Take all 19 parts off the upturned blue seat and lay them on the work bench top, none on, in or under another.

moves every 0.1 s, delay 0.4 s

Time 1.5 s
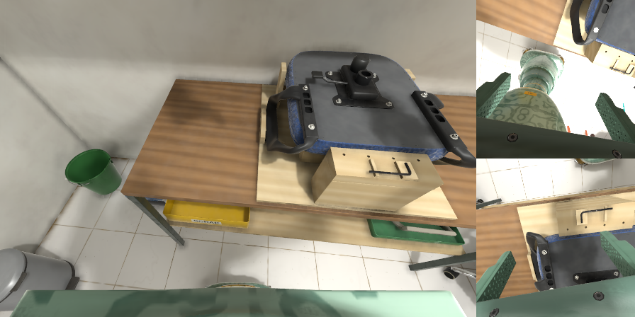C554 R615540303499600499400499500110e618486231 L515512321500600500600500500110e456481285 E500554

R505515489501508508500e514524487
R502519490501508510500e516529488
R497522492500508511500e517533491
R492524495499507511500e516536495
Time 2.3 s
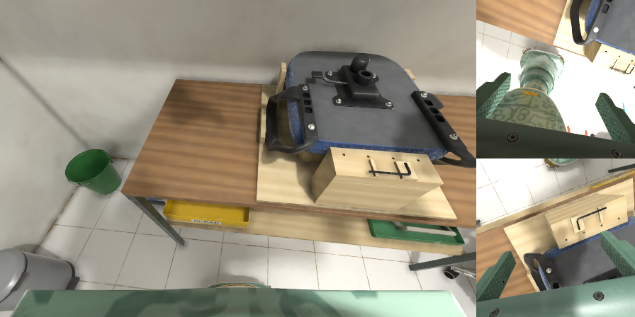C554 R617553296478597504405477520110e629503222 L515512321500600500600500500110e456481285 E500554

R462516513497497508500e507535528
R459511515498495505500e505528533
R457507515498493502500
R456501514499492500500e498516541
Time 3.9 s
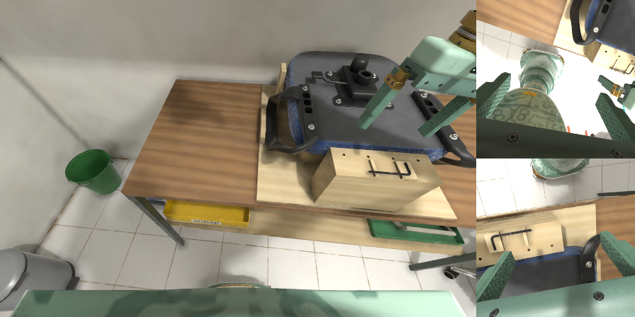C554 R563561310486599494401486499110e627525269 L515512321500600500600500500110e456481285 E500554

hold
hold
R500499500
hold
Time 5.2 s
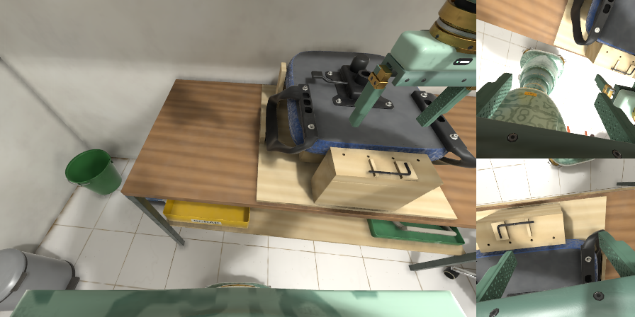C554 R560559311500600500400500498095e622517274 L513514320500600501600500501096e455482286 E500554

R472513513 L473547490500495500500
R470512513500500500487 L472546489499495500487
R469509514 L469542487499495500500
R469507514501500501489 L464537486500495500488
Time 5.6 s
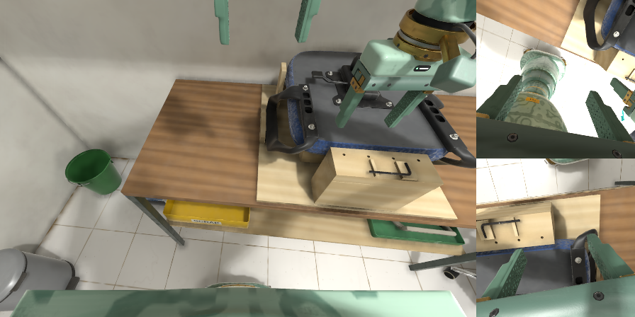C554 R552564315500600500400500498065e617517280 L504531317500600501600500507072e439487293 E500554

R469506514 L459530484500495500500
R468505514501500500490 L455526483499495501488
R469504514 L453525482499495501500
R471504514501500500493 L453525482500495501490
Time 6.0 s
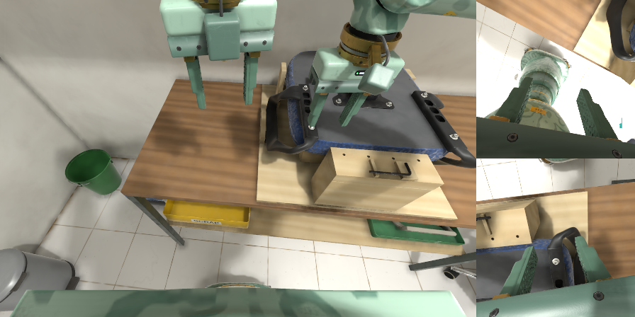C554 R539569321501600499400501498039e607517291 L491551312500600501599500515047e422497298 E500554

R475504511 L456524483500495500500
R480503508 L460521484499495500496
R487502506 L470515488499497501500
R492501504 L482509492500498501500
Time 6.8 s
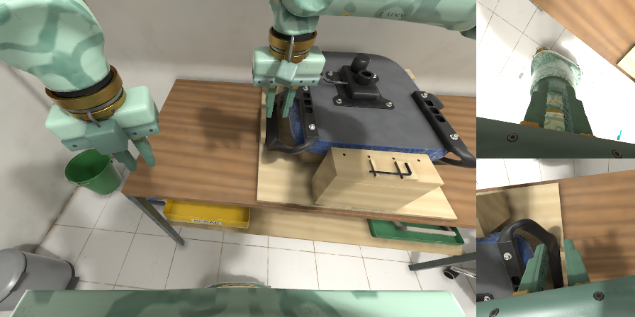C554 R517573331501600501400501498022e585518304 L456572298501600500596499528020e386513286 E500554

hold
hold
hold
hold
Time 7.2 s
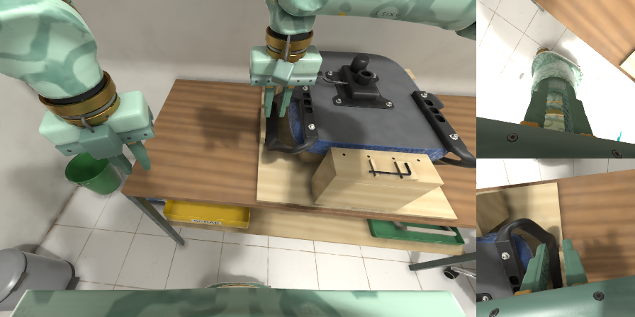C554 R517573331501600501400501498019e584518304 L455572298500600500596500529020e384514284 E500554

R501499500
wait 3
B501499500
B503494499
B506488498
B510482497
B513476495
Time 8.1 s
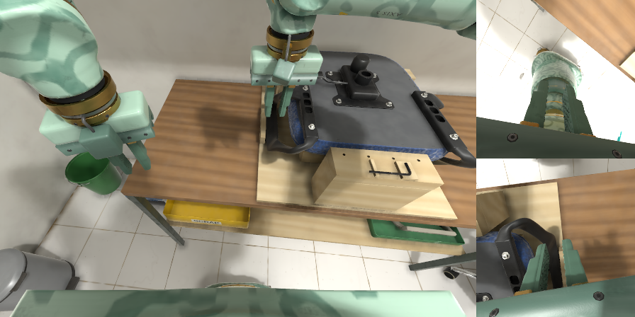C554 R517572332501600501400501498019e584518304 L455572298500600500596500529020e384513284 E500554

B516471494
B519466494
B521462494
B522459493
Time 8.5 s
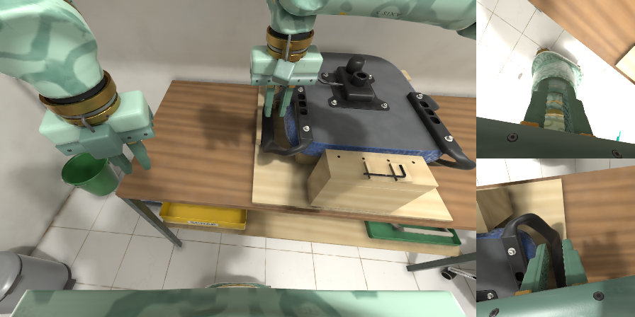C554 R517572332501600501400501498019e584518305 L455572298500600500596499529020e384514285 E500554

B524456492
B525454492
B526452491
B526452491
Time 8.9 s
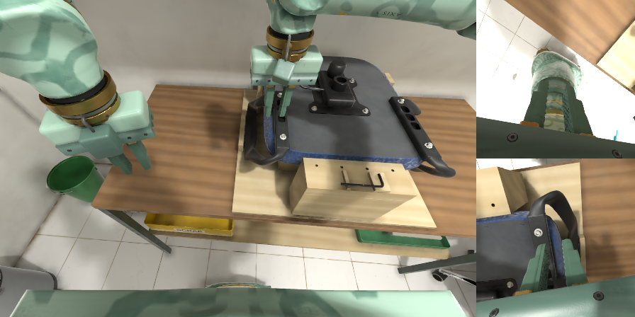C554 R517572332501600501400501498019e584518304 L455572298500600500596500529020e384514284 E500554

B526452492
B525454492
B523457492
B522460492
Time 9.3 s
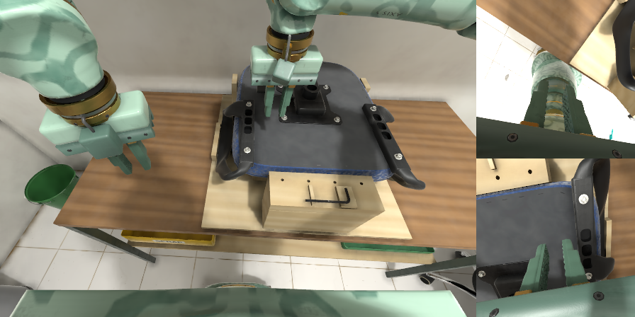C554 R517572332501600501400501498019e584518304 L455572298500600500596500529020e384513284 E500554

B520463493
B518467494
B515472495
B512478496
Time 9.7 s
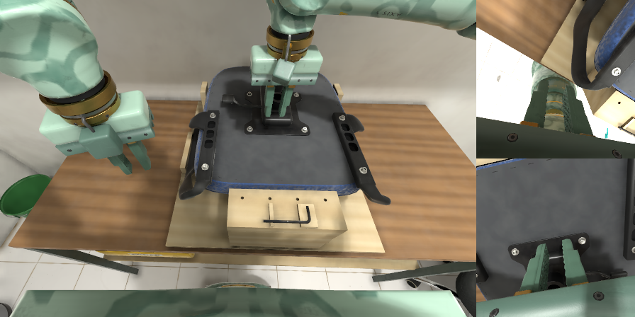C554 R517572332501600501400501498019e584518304 L455572298500600500596500529020e383513284 E500554

L498500499500500500500 B509484497
B506489499
hold
hold
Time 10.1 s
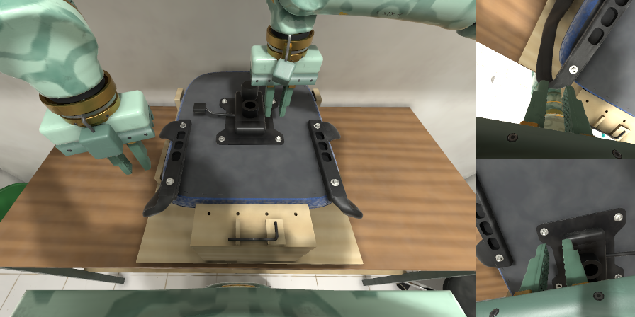C554 R517572331500600501400501498019e584518304 L455572298500600500596500529020e383513284 E500554

L499499498
hold
hold
R501505500500506500500 L501504500500506500500
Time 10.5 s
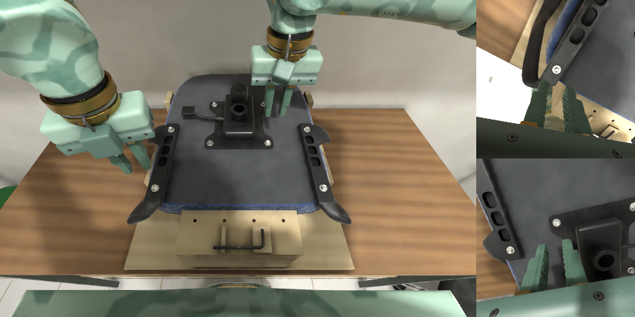C554 R517572331500600500400501498019e584518304 L455573298500600500596500529020e383513284 E500554

R500512499500514500503 L501510500500513500500
R499522499500525500500 L501519500500524500500
R500529500500534501500 L502525501500532500503
R501533500500537501500 L502527501500534500500
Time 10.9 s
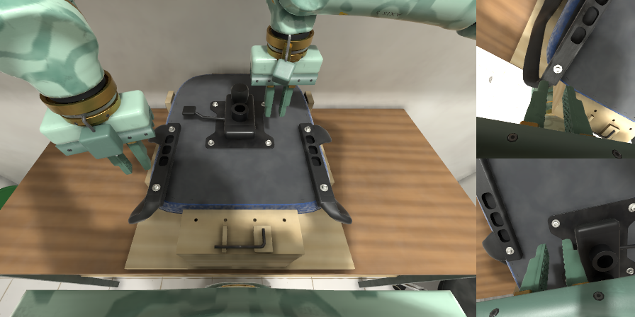C554 R517572332501600501400501498019e584518304 L455572298500600500596500529020e384513284 E500554

R501532499500535501500 L501526501500531500500
R500527499500527500500 L501522500500523500500
R500520499500518500500 L501516500500513500500
R500514499500510500500 L500511500500507500500
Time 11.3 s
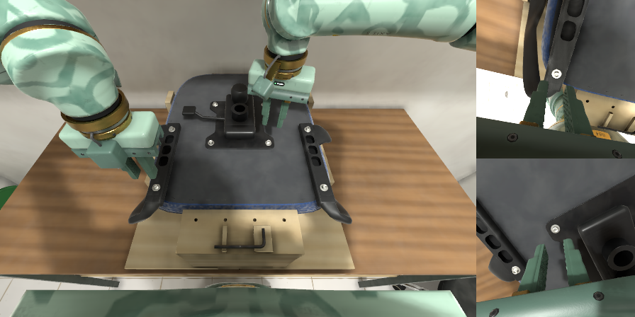C554 R517581332501600500406500533022e584520305 L456580298500600500600500495023e385516287 E500554

R500510499500505500500 L500508500501504500500
R500507500 L500506499
R500504500500501500500 L500504499500501500500
R500504500500501500500
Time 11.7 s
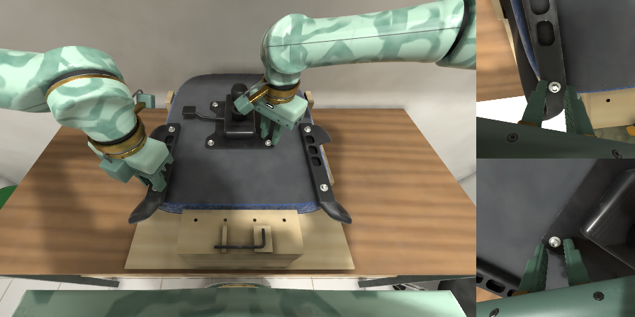C554 R517594331500600500428500569022e583523306 L456590299500600499592500460023e386520289 E500554

hold
hold
R500501499500505500500 L499500499500505501500
R500498499500510500500 L499497498500510501500
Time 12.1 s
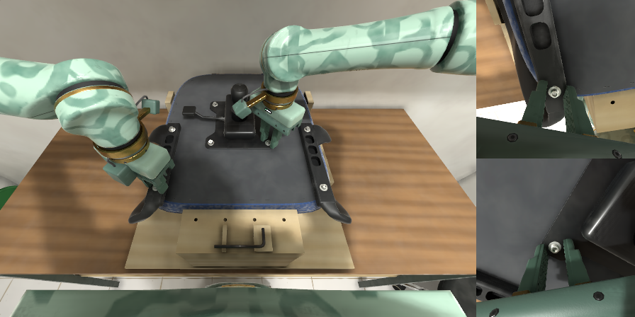C554 R517596332500600500431500573022e583524306 L456593299500600500590500456023e386521290 E500554

R500497499500512500500 L499496498500512500500
R500497498500512500478 L499497498500512500477
R500498498500507501500 L500499499500507500500
R500499499500499501500 L500499500500499500500
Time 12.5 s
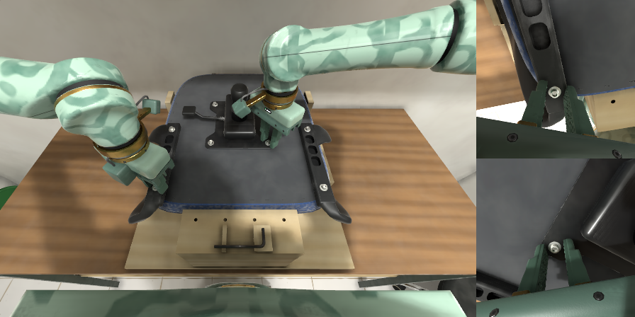C554 R517596331500600500434500575022e583524306 L456592299500600500589500454023e386521289 E500554

R500499499500478500500e502509501 L500499500500477500500
R500499499500456500500 L500499500500456500500
R500499499500447500500 L500499500501447500500
R501499499500445500500 L500499500501445500500
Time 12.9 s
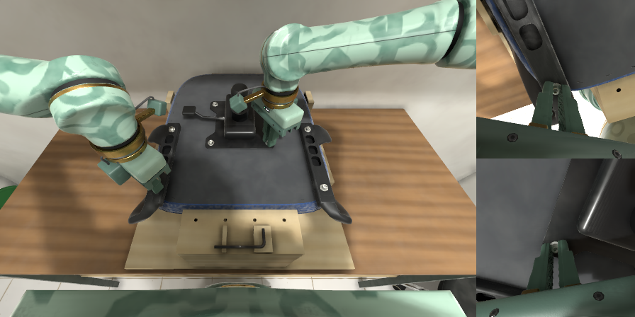C554 R517596331500600500446500584008e583522306 L456591298500600500580500440009e386520289 E500554

R501499498500444500500 L500499500501445500500
R501499498500444500500 L500499500500445500500
R502499498500445500500e503519500 L500499500500445500500
R502500498500444500500 L500499500501444501500
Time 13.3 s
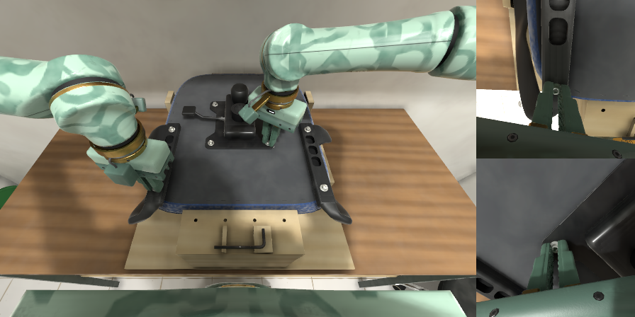C554 R517596331500600500411500545008e584527306 L456591298500600500600500491009e385522289 E500554

R502500498500444499500 L500499500501444501500
R502500498500445499500 L500499500501445500500
R503500498500445499500 L500499500501445500500
R503500498500445499500e499518499 L500499500501445501500
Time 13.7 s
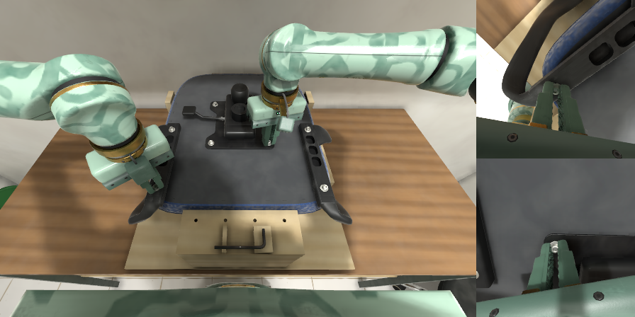C554 R516595331499600500407499464008e585534306 L456591298500600499574500567009e385527289 E500554

R503500498500445499500 L500499500501446501500
R503500499500444499500 L500499500501445500500
R503500499500445499500 L500499500501445500500
R503500499500445499500e497517498 L500499499500445501500
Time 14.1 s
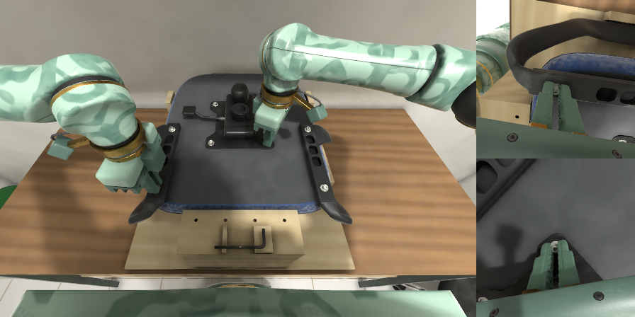C554 R516595331499600500465500406008e585541306 L456591298500600499499501600009e384532289 E500554

R503500499500445499500 L500499499500446501500
R503500499500445500500 L500499499501446501500
R503501499500445500500e496518497 L500499499501445500500
R503501499500445500500 L500499499500446500500e500510499
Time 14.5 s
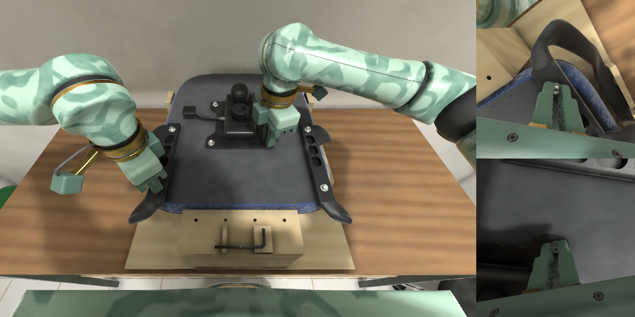C554 R516595331499600500546500411008e585548305 L456591298500600500425500566009e384537289 E500554

R503501499500444500500 L500499499500446500500
R502501499500445500500 L500499499500445501500
R502501499500444500500e497508498 L500499499500445501500
R502501499500445500500e499503499 L500499499500446500500
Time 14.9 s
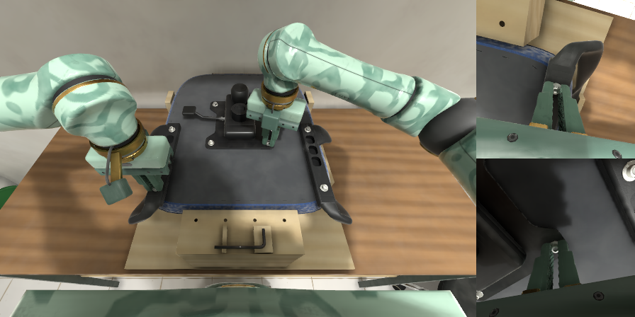C554 R516595331499600500596501474008e583556304 L456591298500600500401500489009e384542289 E500554

R502501499500444500500e500501500 L500499499500445500500
R502501499500444500500e501499500 L500499499500445500500
R502501499500445500500 L501499499500446501500
R501501498500449499500 L501499499500450501500
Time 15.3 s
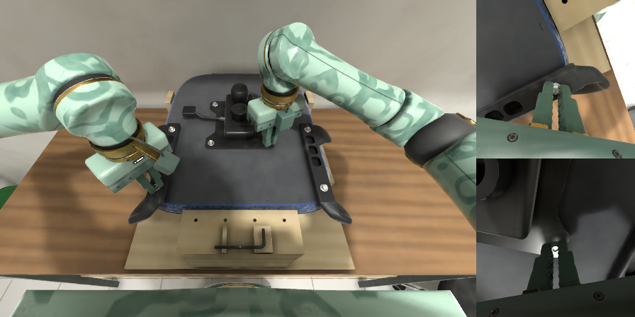C554 R516595331499600500584501554008e581561303 L456591298500600500442500419009e385547289 E500554

R501501498500467499500 L500499499500468500500
R501501498499488500500
hold
hold
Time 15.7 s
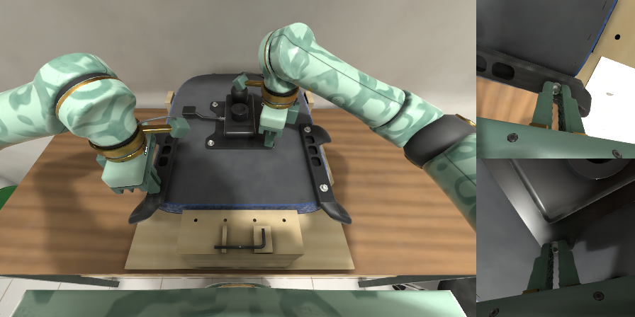C554 R517595331499600500516500599008e581562303 L456591298500600500521500402009e387554289 E500554

R500499499500500500500
hold
hold
hold
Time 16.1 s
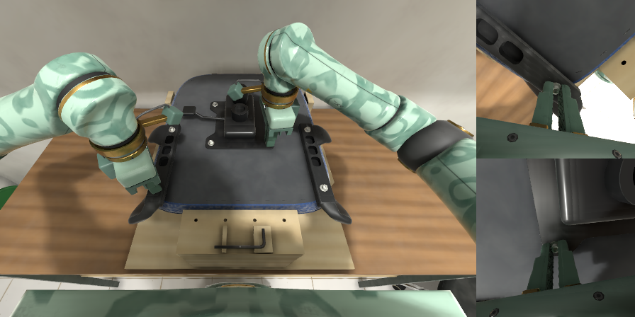C554 R517595331500600501488499599008e579564303 L456591298500600500548500412009e387556289 E500554

R501501498500499500510 L500500499500500500510
R501502498499503500508 L500500499500503500508
R501502498499523499500 L500500499500523500500
R501500499500544499500 L501500500500544500500
R501500500501553500500 L500500500500553500500
R501500500501554500500e506487502 L500499500500554500500
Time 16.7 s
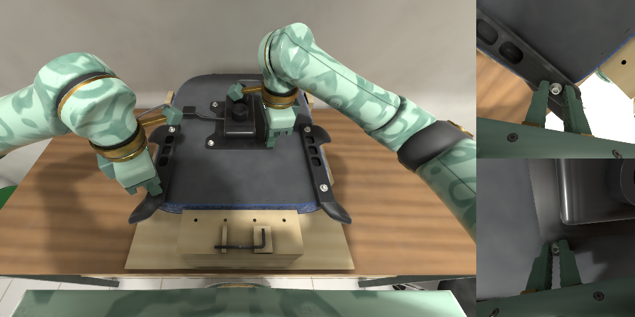C554 R517595331499600500488500599018e579564303 L456591298500600500547500412018e387556289 E500554

R500500500500554500500 L500499500500554500500
R500499500500555500500 L500499500500554500500
R500499500500555500500 L500500499500555500500
R500499500500554500500 L500500499499555500500
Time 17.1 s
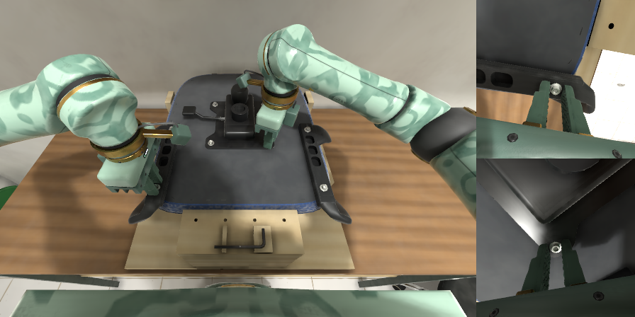C554 R517596331500600500550500586016e582559304 L456592298499600500484500401017e386552289 E500554

R500499500500554500500 L500499500499554500500
R500498500500555500500e502486502 L500499500500554499500
R500498500500554500500 L500499500500554499500
R500499499500554500500 L500499499500555500500
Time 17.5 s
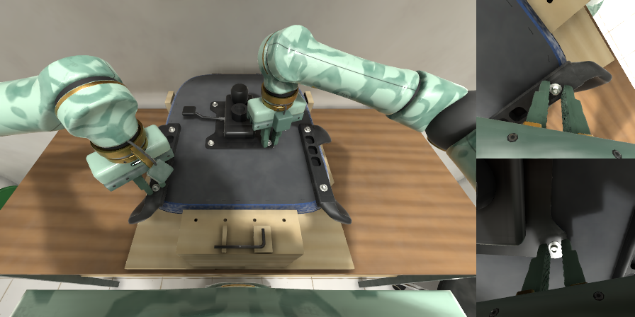C554 R517596331500600500598500520016e584552305 L456592298499600500416499446017e385545290 E500554

R500499499500554500500 L500499499500555500500
R500499500500555500500 L501500500500554500500
R500499500500555500500 L500500500500554500500
R500499500500554500500 L500499500499555500500
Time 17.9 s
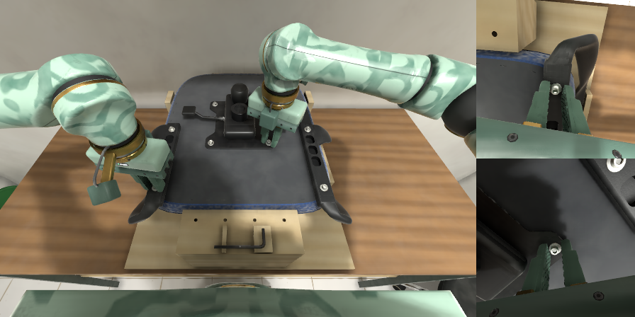C554 R517595331500600500581500441016e585545306 L456591298500600500403500526017e384539289 E500554

R500499499500554500500 L500499499499554500500
R500499499500555500500 L500500499500554500500
R499499500500554500500 L500500499500554500500
R499499500500554500500 L500499500499555500500
